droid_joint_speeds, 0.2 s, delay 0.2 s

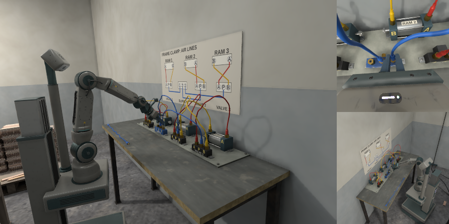R joints -27 3 -5 120 -24 14 30, 561 173 100, 69 16 -71, 22 -98 -1, 13. Torso joints 288. Base. Camera 227 -1091 429, 29 94 -20, 95 -30 -4

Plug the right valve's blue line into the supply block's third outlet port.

[-0.03, 0.03, -0.03, 0.02, -0.08, -0.05, 0.09, 1.00, -0.001, 0.000, 0.000, 0.00]
